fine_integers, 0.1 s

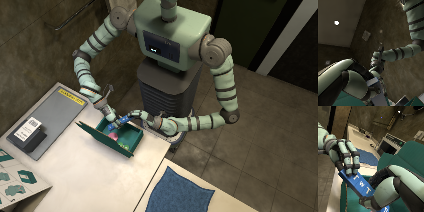R 443 -35 949, -17 31 -94, 61 78 14, 27, tips 13 18 105, 17 58 105, 3 58 105. L 395 -2 961, 36 -88 -31, -12 29 -95, 10, tips 12 -27 104, 16 -49 105, 3 -49 105. Base. Camera 660 331 1757, -41 -26 -87, -50 86 -2
44261,-3483,94888,-8996,-27081,-3473,2682,1296,1830,10450,1738,5764,10538,313,5779,10506,39550,-242,96149,-4600,23302,-16898,953,1188,-2697,10429,1627,-4876,10526,340,-4946,10501,0,0,0

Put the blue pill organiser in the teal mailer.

44262,-3498,94887,-8992,-27084,-3470,1215,1421,3776,9950,1697,4375,10148,330,5140,10312,39539,-243,96167,-4594,23295,-16896,1206,1194,-2524,10452,1623,-5056,10536,333,-5112,10519,-9,-3,0
